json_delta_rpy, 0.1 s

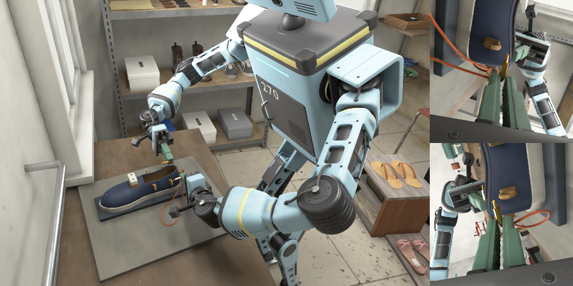R 457 -110 94, 0 98 -22, 0 -22 -98, 5. L 454 12 100, -2 -98 -20, 1 -20 98, 5. Base. Camera 748 771 784, -39 -73 -56, -89 45 2

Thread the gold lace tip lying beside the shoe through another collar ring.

{"right": {"position": {"x": -1.3, "y": 0.8, "z": -1.9}, "grip": 0.00}, "left": {"position": {"x": -1.1, "y": -0.8, "z": -1.2}, "grip": 0.00}}
